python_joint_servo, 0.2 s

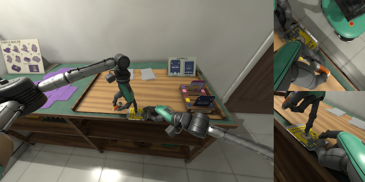R joints 69 42 -83 113 41 -27 47, 461 70 752, -3 48 -88, 73 61 30, 0, tips 33 78 95, 30 111 121, 6 40 64, -10 38 58, -22 37 54. L joints 89 52 -77 102 92 -102 -37, 446 238 828, -23 60 -77, 10 80 59, 12, tips 16 -32 124, 21 -59 127, 4 -58 126, -17 -140 102, -20 -37 55. Torso joints 158. Base. Head 18 29. Camera 189 28 1203, 69 27 -67, 30 -95 -7
right.servo_j([1.196, 0.734, -1.451, 1.976, 0.718, -0.478, 0.818])
right.gripper.move(0.000)
right.move_thumb(0.033, 0.078, 0.095)
right.move_index(0.030, 0.111, 0.121)
right.move_middle(0.006, 0.040, 0.064)
right.move_ring(-0.010, 0.038, 0.058)
right.move_little(-0.022, 0.037, 0.054)
left.servo_j([1.556, 0.903, -1.340, 1.773, 1.612, -1.784, -0.638])
left.gripper.move(0.012)
left.move_thumb(0.016, -0.032, 0.124)
left.move_index(0.021, -0.059, 0.127)
left.move_middle(0.004, -0.058, 0.126)
left.move_ring(-0.017, -0.140, 0.102)
left.move_little(-0.020, -0.037, 0.055)
torso.move(0.158)
base.move(0.000, 0.000, 0.000)
head.move(0.315, 0.511)

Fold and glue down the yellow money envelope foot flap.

right.servo_j([1.193, 0.733, -1.453, 1.971, 0.717, -0.480, 0.818])
right.move_thumb(0.033, 0.079, 0.094)
right.move_index(0.029, 0.110, 0.121)
left.servo_j([1.576, 0.885, -1.336, 1.762, 1.619, -1.824, -0.624])
left.gripper.move(0.000)
left.move_thumb(0.017, -0.043, 0.121)
left.move_index(0.021, -0.051, 0.124)
left.move_middle(0.004, -0.053, 0.123)
left.move_ring(-0.018, -0.139, 0.103)
